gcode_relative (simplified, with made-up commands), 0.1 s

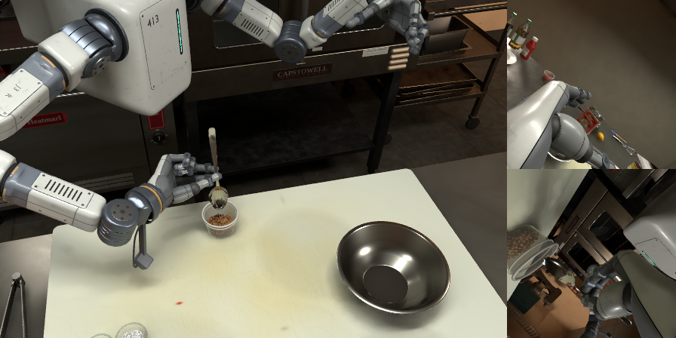R 328 -175 146, 60 80 -4, -77 57 -28, 0, tips 16 39 124, 24 51 125, 6 52 125, -11 43 56, -22 42 51. L 530 82 392, -10 -99 -13, -99 12 -11, 96, tips 15 12 123, 21 -106 124, 4 -106 125, -13 -107 122, -28 -104 102. Camera 718 -714 785, -35 64 -69, 87 50 1

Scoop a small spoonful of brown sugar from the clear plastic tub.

T1 G91 G1 X0.7 Y0.4 Z-6.3 A0.5 B0.4 C0.0 S0.0
